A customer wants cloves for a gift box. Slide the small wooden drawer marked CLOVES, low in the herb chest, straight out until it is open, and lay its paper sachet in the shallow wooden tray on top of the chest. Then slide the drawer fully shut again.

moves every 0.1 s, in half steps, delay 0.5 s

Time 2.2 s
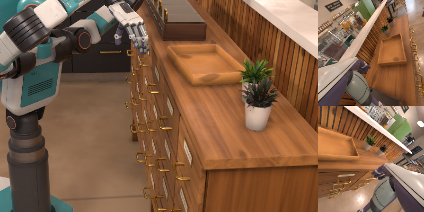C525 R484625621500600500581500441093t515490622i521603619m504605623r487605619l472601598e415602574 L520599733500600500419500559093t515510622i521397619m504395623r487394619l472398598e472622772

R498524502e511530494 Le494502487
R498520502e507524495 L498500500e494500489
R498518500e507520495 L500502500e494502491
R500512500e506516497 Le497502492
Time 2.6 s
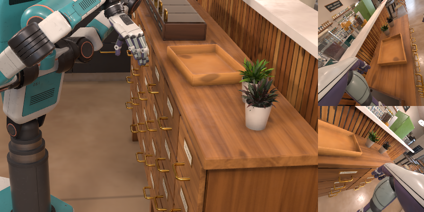C525 R484633621499600500581501441093t515490622i521603619m504605623r487605619l472601598e418612572 L520599733500600500419500559093t515510622i521397619m504395623r487394619l472398598e470622769

R498506500500500498500e506512499
hold
R498500500
hold
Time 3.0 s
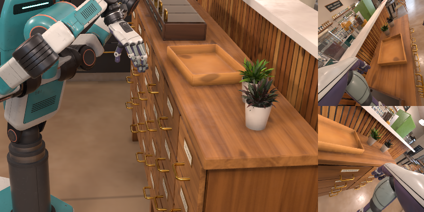C525 R484639622499600500581501441093t515490622i521603619m504605623r487605619l472601598e421618571 L520599733500600500419500559093t515510622i521397619m504395623r487394619l472398598e469622766

hold
hold
R499516504509506503500t500501500i500499501m500498500r500498500l500499501e495498497
R496532509521516504500t500505500i500496502m500495500r500495500l500497502e486496490
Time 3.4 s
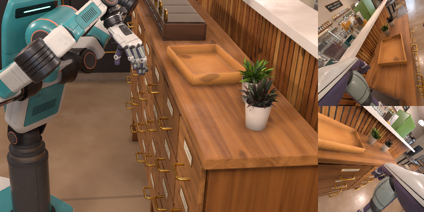C525 R483641622500600500581500441093t515490622i521603619m504605623r487605619l472601598e421621571 L520599733500600500419500559093t515510622i521397619m504395623r487394619l472398598e468622764

R492548514532526508500t500508500i500493502m500492500r500492500l500494503e480492489
R489562518541534511500t500510500i500491503m500490500r500490500l500493504e477492488
R487568521545542514500t500511500i500490502m500489500r500490500l501492504e489510482
R485568521546544518500t500511500i500491502m500489500r500490500l501493503e504534475
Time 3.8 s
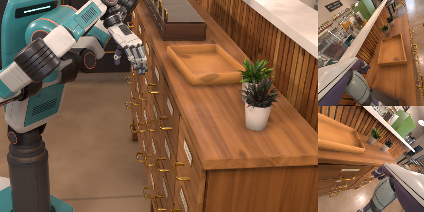C525 R483641622500600501580501441093t515490622i521603619m504605623r487605619l472601598e421621571 L520599733500600500419500559093t515510622i521397619m504395623r487394619l472398598e468622765

R485568521544546520500t500511500i500491501m500489500r500490500l501493503e509544474
R484566523543548523500t500509500i500490501m500489500r500489500l500492503e508544474
R484562525541548525500t500506500i500490500m500489500r500489500l500491503
R486560525540548527500t500505500i500490500m500489500r500489500l500490502e514560475
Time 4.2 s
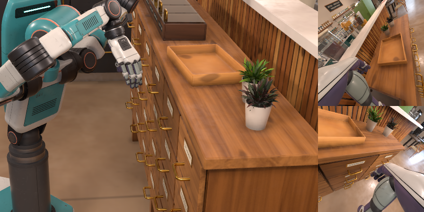C525 R481653627496596527565523427080t515500622i521595622m504595623r488595620l472594602e418619568 L520599733500600500419500559093t515510622i521397619m504395623r487394619l472398598e468622765

R488562525540546529500t500505500i500493500m500489500r500489500l500490502
R489562526538546530500t500506500i500493500m500495500r500494500l500490501
R489558528536546532500t500507500i500493500m500496500r500495500l500494500
R491558530537546534500t500508500i500494500
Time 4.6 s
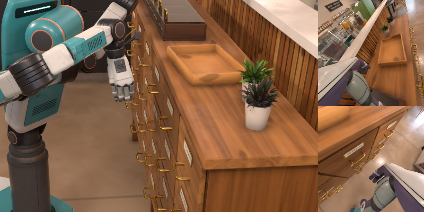C525 R479666632497583556535553423057t515511622i521584623m504583623r488583620l472586605e419628563 L521599733500600500419500559093t515510622i521397619m504395623r487394619l472398598e469622765

R493558530537546534500t500504500
R493558530535544536500t500505500
R494558532535542536500
R496558533535542538500
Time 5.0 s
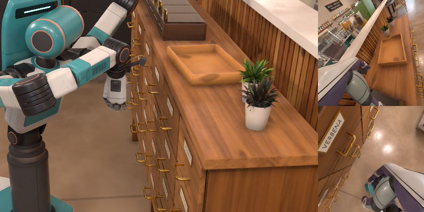C525 R476680640507561579489579440037t515519622i521572623m504570623r488570620l472572608e421641558 L520599733500600500419500559093t515510622i521397619m504395623r487394619l472398598e468622764

R496556535535542538500e490564488
R494556536534542541500
R496554535532542541500
R496554535532540541500
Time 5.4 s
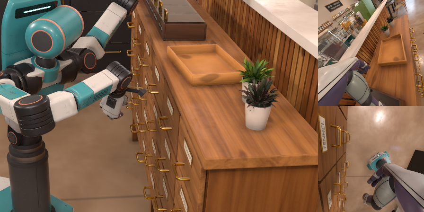C525 R475693647523541588451583474027t515526622i521567623m504568623r488568620l472570607e421655554 L520599733500600500419500559093t515510622i521397619m504395623r487394619l472398598e468622764

R496554535534540543500
R498554535532540543500
R498554535530540543500
R498552535530540543500
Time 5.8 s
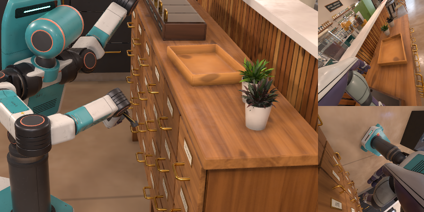C525 R475705655541528587426565514025t515527622i521567623m504568623r488568620l472570607e420669552 L520599733500600500419500559093t515510622i521397619m504395623r487394619l472398598e468622765

R500550535531540545500
R502550534531540545500
R502548534529538546500
R504548534529538546500
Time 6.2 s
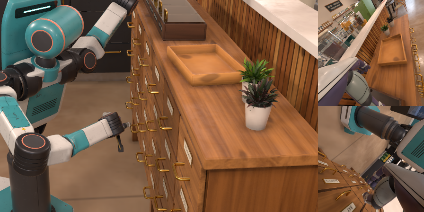C525 R475717662559525577420531551025t515527622i521567623m504568623r488568620l472570607e417685552 L520599733500600500419500559093t515510622i521397619m504395623r487394619l472398598e469622765

R506546535529540546500
R508546535529540546500
R512544532529538546500
R514544532529538546500
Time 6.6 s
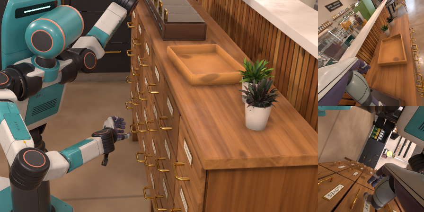C525 R476729669571532563436490576025t515527622i521567623m504568623r488568620l472570607e414700555 L520599733500600500419500559093t515510622i521397619m504395623r487394619l472398598e468622765

R516542534529540546500
R519538535529540546500
R520536533528540544500
R520536531528542544500
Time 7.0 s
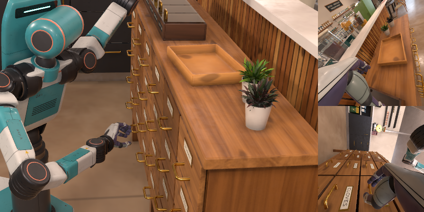C525 R478740677574546550471454584025t515527622i521567623m504568623r488568620l472570607e412713561 L520599733500600500419500559093t515510622i521397619m504395623r487394619l472398598e468622765

R520534531530542543500
R520532531530542541500
R518528529527540538500
R515524526524536532500
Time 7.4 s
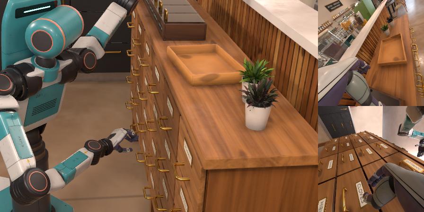C525 R481748683569560541510436576025t515527622i521567623m504568623r488568620l472570607e409727572 L520599733500600500419500559093t515510622i521397619m504395623r487394619l472398598e468622765

R509518519518526523500
R506510511513518514500
R503504506507512507500
R501502504503506504500
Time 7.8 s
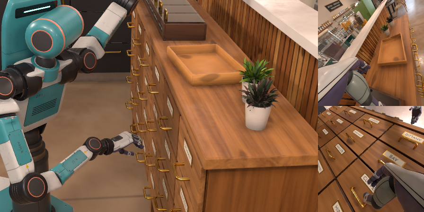C525 R486758690557574536558433546025t515527622i521567623m504568623r488568620l472570607e402741589 L520599733500600500419500559093t515510622i521397619m504395623r487394619l472398598e468622765

hold
hold
hold
hold
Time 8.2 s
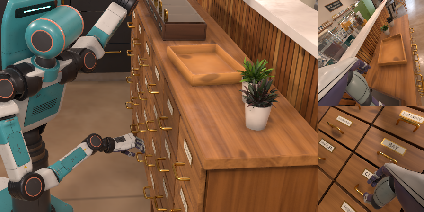C525 R487762694551578536575439526025t515527622i521567623m504568623r488568620l472570607e397748603 L520599733500600500419500559093t515510622i521397619m504395623r487394619l472398598e468622765

R511514506500502500500
R523530512500504498500
R532540519502506498500
R534546520502506498500
R530540517
R521532515500502500500e509498527
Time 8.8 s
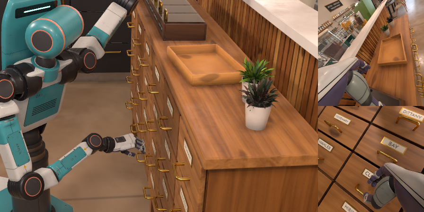C525 R487762694550579536576440524025t515527622i521567623m504568623r488568620l472570607e396749605 L520599733500600500419500559093t515510622i521397619m504395623r487394619l472398598e468622765

R516524511e519494513
R514520510e521494504
R509512504e514496501
Rr500503500e506498499
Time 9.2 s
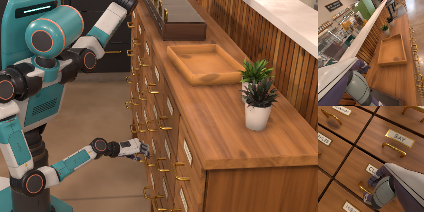C525 R494771698553578534576439521025t515527622i521567623m504568623r488568620l472570607e395751614 L520599733500600500419500559093t515510622i521397619m504395623r487394619l472398598e468622765

Rr500504500
R502500500500500500500r499505501
Rl500500501
Rm500503501r499505501
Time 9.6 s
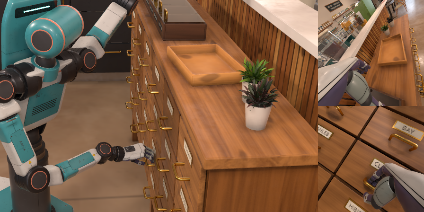C525 R498777700553578534576439521025t515527622i521567623m504567623r488565619l472570607e398750618 L520599733500600500419500559093t515510622i521397619m504395623r487394619l472398598e469622765

Rt500503500i500496500m500500501r500502501l500497500
R504500499t500506499i500493499m500496500r500497501l500499500e511496494
Rt500506500i500493499m500495500e515494491
R504500499t500505500i500495499m500495500r500496500l500498500
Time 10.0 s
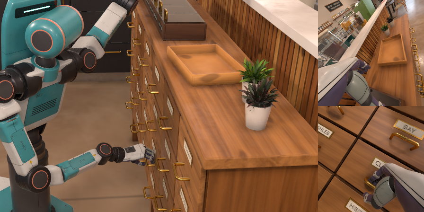C525 R498777701553578534576439520024t515528622i521567623m504566623r488565619l473570607e399750619 L520599733500600500419500559093t515510622i521397619m504395623r487394619l472398598e468622765

Rt500504500m500495500r500495500l499500500
Rt500504500i500497499m500495500r500495500l499499500
Rt500505500i499500500m500495500r500496500l500496500
Ri500501500m500495500r500495500l500493500
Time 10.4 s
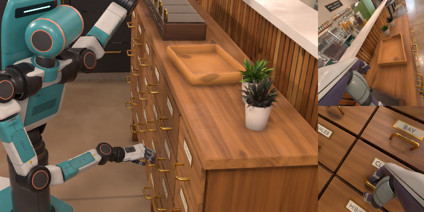C525 R498777701553577534576439520019t515530622i521564623m504565623r488564619l473568608e399749618 L520599733500600500419500559093t515510622i521397619m504395623r487394619l472398598e468622765

Rt499505500m500495500r500495500l500493500
Rt499505500m500496500l500493499
Ri500501501l500494499
hold
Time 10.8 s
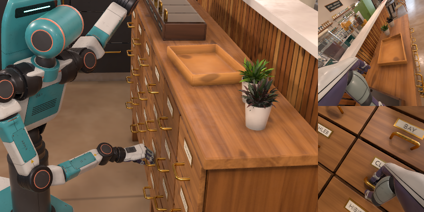C525 R499777700553578534576439520009t515535622i521559622m504559623r488559619l473566608e400749618 L521599733500600500419500559093t515510622i521397619m504395623r487394619l472398598e469622765

R498500498
R487500498i500498500
R475502496502498502500i500496499
R460502493503496504500t500501499i500499500r500499500l500504501
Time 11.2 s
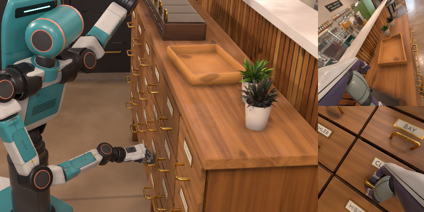C525 R499777701553578534576439520000t515542622i521559622m504552623r488552619l473558608e400749618 L520599733500600500419500559093t515510622i521397619m504395623r487394619l472398598e469622765

R448502491503494504500t501508496i500496499m500497498r500498500
R433502488505492503500t502518491i499490497m500494497l500501500e462506456
R418502486505490505500t504525486i499484495m501491496r500496498l500498500
R410502484505490505500t503524486i499483494m501491495r501495498
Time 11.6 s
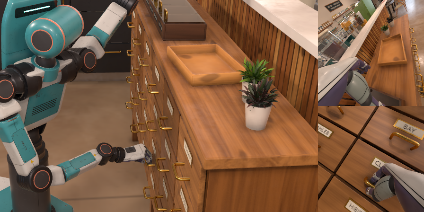C525 R499777700553578534576439520000t515543622i521560622m504552623r488552619l473554607e400749617 L521599733500600500419500559093t515510622i521397619m504395623r487394619l472398598e469622765

R408500484505490505500t503522487i499483494
R408500484505490505500r500499500
R410500484507488507500m501493497l499499500e444492451
R414500485507490505500i500483494e451488454
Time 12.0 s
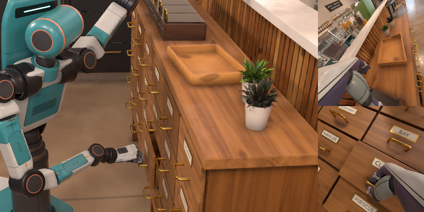C525 R487777699550578538577440522000t516548620i521560622m504552623r488551620l473558608e394750610 L521599733500600500419500559093t515510622i521397619m504395623r487394619l472398598e469622765

R425500487505492505500r500499499l499499500e453490464
R441500490503494504500
R456500492502496502500
R464498494
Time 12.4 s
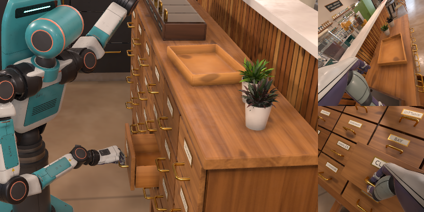C525 R470777696544579543577442526000t516550619i520559622m504549622r488548618l473556607e381750600 L520599733500600500419500559093t515510622i521397619m504395623r487394619l472398598e469622765

R473498495
R485498497502498500500
R494498499r500501501l497499500
hold
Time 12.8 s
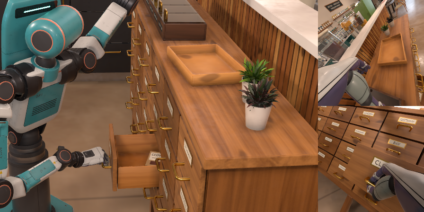C525 R451777693538578549578444529000t516550619i521559622m505549622r488547618l474555607e371749593 L521599733500600500419500559093t515510622i521397619m504395623r487394619l472398598e469622765

hold
R493500497r500499500l498498500
R487500498
R489498498l497498500
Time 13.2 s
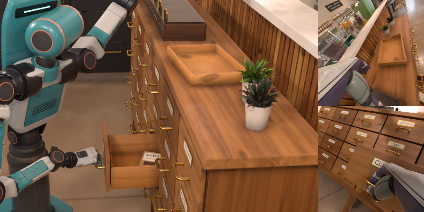C525 R446777692537578550578444530000t517549620i521559622m505549622r488547617l474555607e365748592 L520599733500600500419500559093t515510622i521397619m504395623r487394619l472398598e468622765

hold
Rl497498500
Rm499494497r500501500
Rt501516491i499487496m500496498l498499500
R498500498t500506497i500496499m500499499r500500501l499500500
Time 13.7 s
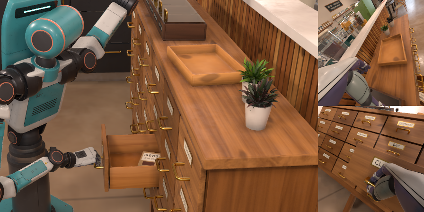C525 R445777692537578550577444530000t516549620i521559622m505549622r488547618l474554607e364748591 L521599733500600500419500559093t515510622i521397619m504395623r487394619l472398598e468622765

R496500499t500499500i500501500m501501500r500499500l500501500
R495498497m500501500r500501500
Rt500499500m500501500r500502500l499501500
R498496498t500499500i500500499m500501500l499501500
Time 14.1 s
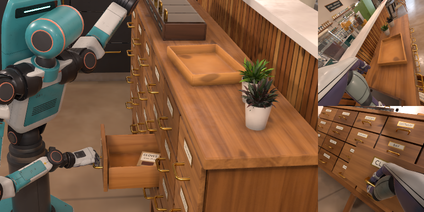C525 R444777692537578550577444530000t516549620i521559622m504548622r488547618l474554607e364748591 L520599733500600500419500559093t515510622i521397619m504395623r487394619l472398598e468622765

R497494496t499497500i500502500m501503500r500503500l499503501
R497494496t499488501i500507500m501509500r499508500l499508501
R497492496t498480501i500513500m501517499r499518502l498513501
R497478492503494504500t499480501i500515500m500515499r499515501l498518500
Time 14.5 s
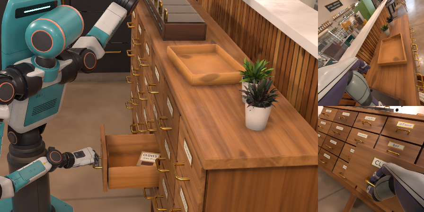C525 R443777692537578550577444530000t517548620i521562622m505550622r488547618l475555607e363747591 L521599733500600500419500559093t515510622i521397619m504395623r487394619l472398598e468622765

R494460487505488507500t499485501i500514500m499514500r500512500l500513499
R492446481504484509500t500489501i500512501m499511501r501510500l499511499e563468432
R494430479504482511500t500489501i500510500m499510501r500510500l500509499e584456424
R498414478501480516500t500489500i500510499m499510500r500516500l499514497
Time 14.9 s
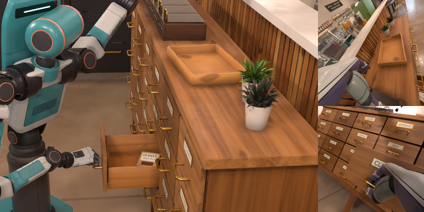C525 R442777691537578550577444530007t516540620i521567622m505557623r488553619l474562608e363747590 L520599733500600500419500559093t515510622i521397619m504395623r487394619l472398598e468622765

R502400479498478521500t500488500i500509498m499511500r500515500l500514496
R509396484494476523500t500489500i500510498m500511500r500514500l499518494
R516402489492478524500t500489500i500510497m500511500r500512500l498520492e651394456
R531428501491494520500t500489500i500508498m500511500r500511500l498516493
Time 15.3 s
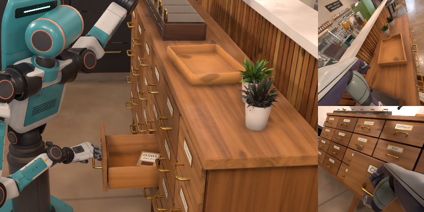C525 R440767688528578556578448535045t515521622i521585623m505576623r488571620l473575607e370743581 L520599733500600500419500559093t515510622i521397619m504395623r487394619l472398598e468622765

R543456515488514512500t500489500m500511500r500510500l499507497
R555478525487528508500t500489500m500511500r500509500
R565492531485532507500m500507500r500505500e563522576
R567500533485534505500e562518582
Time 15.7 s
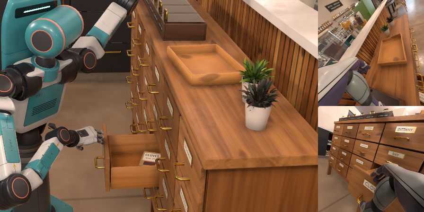C525 R440749685509582557578459546069t515508622i522596621m504588623r487587620l474587605e395729566 L520599733500600500419500559093t515510622i521397619m504395623r487394619l472398598e468622765

R563502533487534504500r500502500e554518586
R556504530486534502500
R548506528484534501500e525528593
R544508529484534499500e502542601
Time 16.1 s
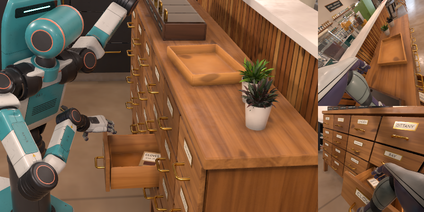C525 R451738687504587549587473541093t515492622i522603619m504603623r487602620l472602598e415721571 L520599733500600500419500559093t515510622i521397619m504395623r487394619l472398598e468622765

R542510529486534501500e489548606
R540512527486532501500e485538598
R535512522488526500500e487526586
R526506518492520499500e489516563
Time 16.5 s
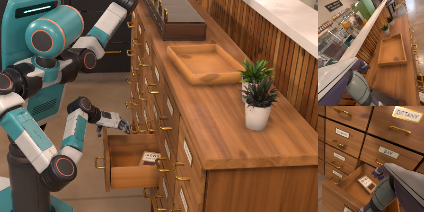C525 R464739694512592537596480520093t515490622i522603619m504605623r487605620l472602598e427725590 L521599733500600500419500559093t515510622i521397619m504395623r487394619l472398598e469622765

R516504511494514499500e491510542
R507502505e491510526
R502502502498502498500e489510516
Re492506510
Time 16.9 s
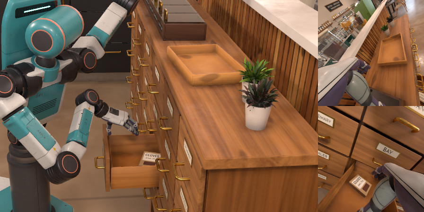C525 R474742699518596523598482498093t515490622i522603619m504605623r487605620l472602598e426734612 L521599733500600500419500559093t515510622i521397619m504395623r487394619l472398598e468622765

hold
R500500500500500500500
hold
hold
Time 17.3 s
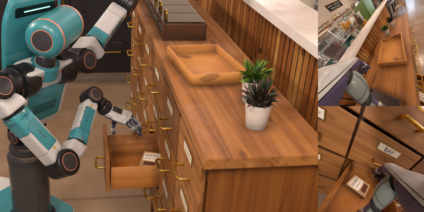C525 R477743701519596518598482491093t515490622i522603619m504605623r487605620l472602598e424737622 L521599733500600500419500559093t515510622i521397619m504395623r487394619l472398598e469622765

Re515488491
Re527478483
Re529474482
R504510501
R513524502e486512502
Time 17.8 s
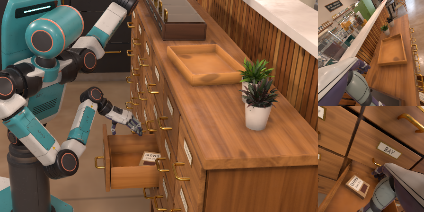C525 R477743701520596517598482490093t515490622i522603619m504605623r487605620l472602598e423738623 L520599733500600500419500559093t515510622i521397619m504395623r487394619l472398598e468622765

R523544502e464530513
R531560504502500500500e452536517
R536572506e460528515
R538578505
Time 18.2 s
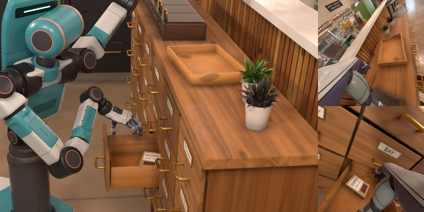C525 R477743701520596517598481490093t515490622i522603619m504605623r487605620l472602598e427734620 L520599733500600500419500559093t515510622i521397619m504395623r487394619l472398598e468622765

R541576505
R542572507
R546558508
R552540509504500499500e519488515
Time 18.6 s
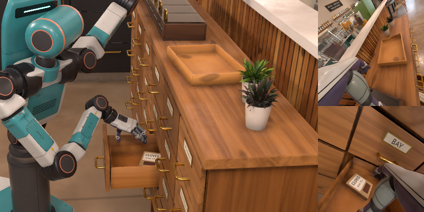C525 R482752702520596518598482490093t515490622i522604619m504605623r487605620l472602598e421739622 L520599733500600500419500559093t515510622i521397619m504395623r487394619l472398598e468622765

R550528507504500501500e525482516
R544522506501500506500
R532520508501498514500
R519522507502494520500e527478513
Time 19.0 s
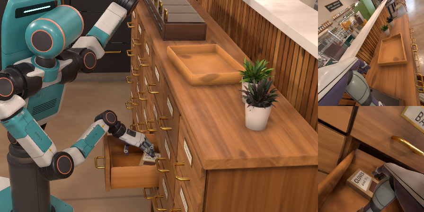C525 R491769703519596518598482490093t515490622i522603619m504605623r487605620l472602598e418741625 L520599733500600500419500559093t515510622i521397619m504395623r487394619l472398598e469622765

R509518503502494520500e529478503
R502514502501498516500e524482500
R500512502501500508500e514490499
hold
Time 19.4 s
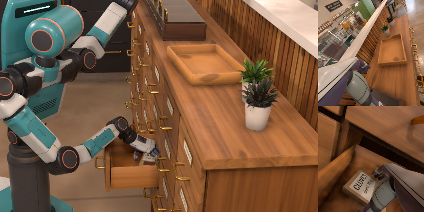C525 R502778706515597519599486490093t515490622i522603619m504605623r487605620l472602598e423737629 L520599733500600500419500559093t515510622i521397619m504395623r487394619l472399598e468622765

Rr500501499
R498510498501498504500r500502499
Rr500501500
Rm501498501r500499500l500499500
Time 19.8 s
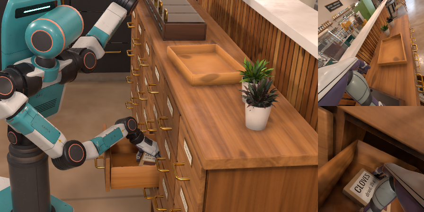C525 R504780707502598520600499493093t515490622i522604619m503605623r487605620l472602598e429732631 L520599733500600500419500559093t515510622i521397619m504395623r487394619l472398598e469623765

R498508498t500504500i500497501m501495500r500495500l500497502
R498506498t500508500i500494502m501492500r500492500l500495503
R500504498t500511500i500491503m501488501r500490500l500493504
Rt499512500i500490503m500486501r500489500l500493503
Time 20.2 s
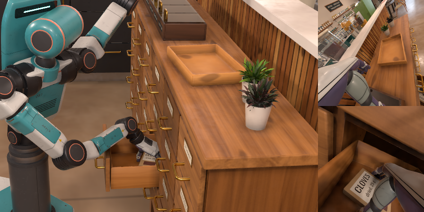C525 R504780707502598521600499494093t515490622i522603619m503606622r487606619l472602598e429732630 L520599733500600500419500559093t515510622i521397619m504395623r487394619l472398598e469622765

Rt499511500i499490502m500486501r500489500l500493503
Rt500511500i499489501m499487500r500489500l500492503
Rt500509500i500496500m499487500r500494500
Rt500501500i500496500m499489500r500495500l500498501
